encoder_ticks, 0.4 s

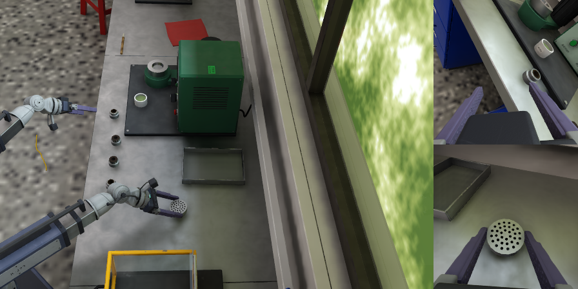R joints 6 34 34 -34 -44 -136, 677 -331 32, 68 -47 -57, -57 -82 0, 63. L joints 16 52 83 36 -45 0, 754 270 31, 79 -20 -57, 22 -78 58, 80. Torso joints 478. Camera -17 -1011 1479, 53 40 -75, 66 -74 7
2118,34,34,1656,1550,498,63,2231,52,83,2455,1537,2045,80,478

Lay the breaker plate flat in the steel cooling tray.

2106,53,53,1587,1655,526,53,2231,52,83,2455,1537,2044,80,479
